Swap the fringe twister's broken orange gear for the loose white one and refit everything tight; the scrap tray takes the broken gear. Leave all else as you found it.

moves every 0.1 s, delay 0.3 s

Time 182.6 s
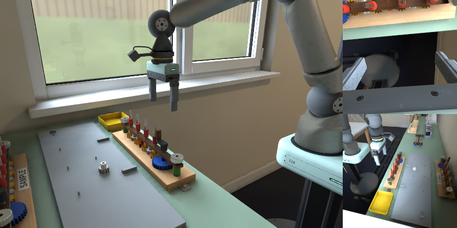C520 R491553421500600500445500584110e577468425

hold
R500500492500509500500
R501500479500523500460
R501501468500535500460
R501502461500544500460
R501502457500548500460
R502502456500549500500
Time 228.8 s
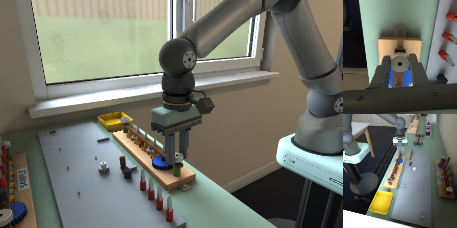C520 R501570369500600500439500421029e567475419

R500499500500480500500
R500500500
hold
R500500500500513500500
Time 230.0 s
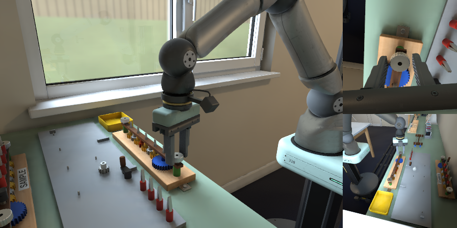C520 R501570369500600500420500440039e569474416

R500500500500554500500
R500500500500554499500
R500500500500555499500
R500501500500555500500
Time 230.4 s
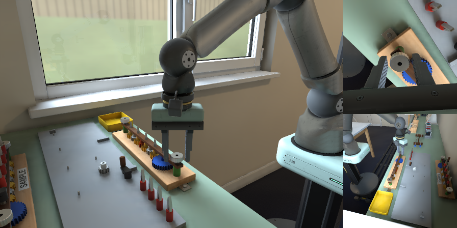C520 R501570369500600500402500519039e572473411

R500500499500554500500
R500500500500554500500
R500501500500554500500
R500500500500555500500
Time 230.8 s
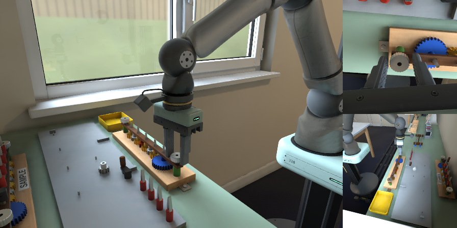C520 R501570369500600500449500586039e574473406

R500500500500555500500
R500500500500554500500
R500501500500554500500
R500500500500554500500
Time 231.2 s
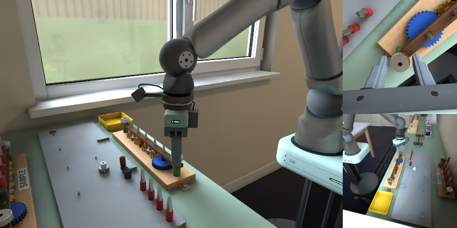C520 R501570369500600500530500596039e577473401

R501500500500554500500
R500500500500554500500
R500500500500555499500
R500500500500542500500
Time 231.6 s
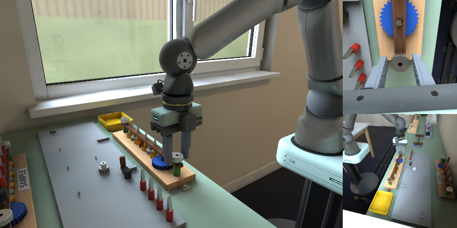C520 R501570369500600500590500543039e579474395

R500500500500520500500
hold
hold
hold
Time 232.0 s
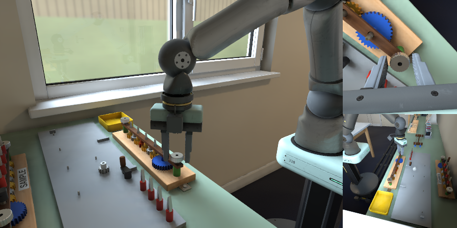C520 R501571369500600500597500476039e580475391

R500500500500499500461
hold
hold
hold
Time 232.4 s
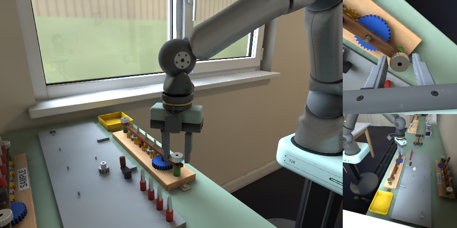C520 R501571369500600500597500475037e580475391

R500500500500488500500
R500500500500466500500
R500500500499450500500
R500500500499446500500
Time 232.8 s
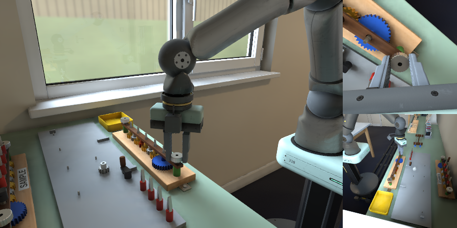C520 R501571369500600500598500482028e580475392

R500500500500446500500
R500500500499446500500
R500500500499445500500
R500500500500445500500
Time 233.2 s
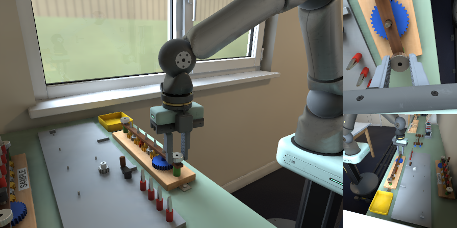C520 R501571369501600500582500557028e578474397

R500500500499446500500
R500500500499446500500
R500500500499445500500
R500500500499445500500
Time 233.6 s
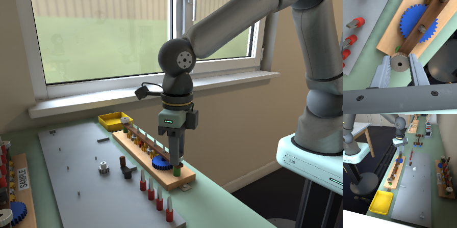C520 R501571369501600500513500599028e575474402

R500500500499446500500
R500500500499446500500
R500500500499445500500
R500500500500445499500
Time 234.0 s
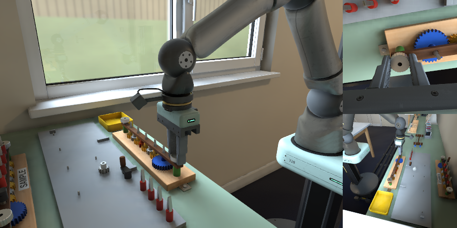C520 R501570369501600500435500576028e573474407

R500500500500446499500
R500500500499446499500
R500500500499445499500
R500500500500446500500
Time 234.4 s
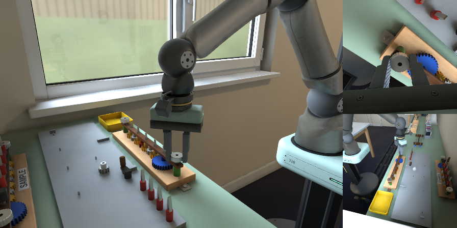C520 R501570369501600501400501503028e570474412

R500500500500446500500
R500500500500445500500
R500500500500445500500
R500500500500446499500
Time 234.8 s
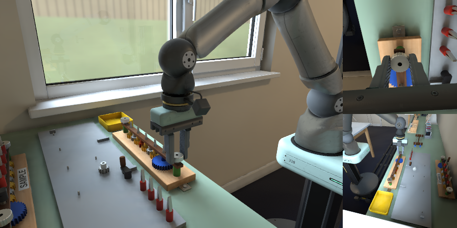C520 R501570369500600501431501428028e568475417

R500499500500458500510
R500500500499480500500
R500500500
hold
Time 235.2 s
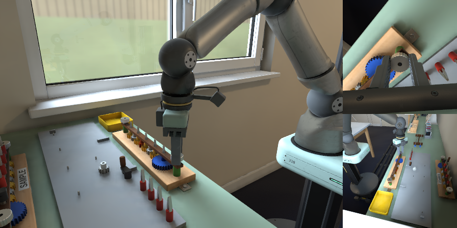C520 R501570369500600501500501400038e565476422

R500500500501513500500
R500500500501535500500
R500500500500550500500
R500500500500554500500
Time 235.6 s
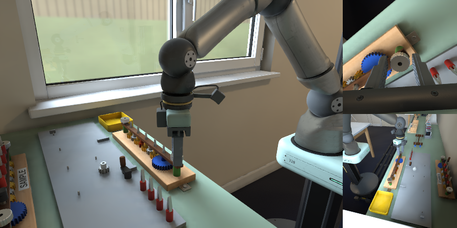C520 R501570369500600501497501400038e565476422

R501500500500554500500
R501499500500555500500
R500500500500555500500
R499501500501554500500
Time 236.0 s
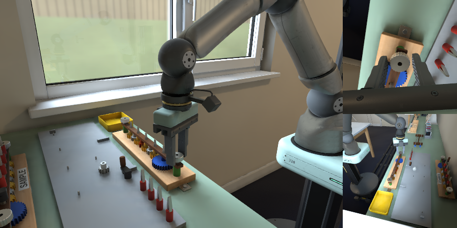C520 R501570369500600500427501432038e568475417

R500500500501554500500
R500499500500554500500
R500500500500554500500
R500500500500554500500
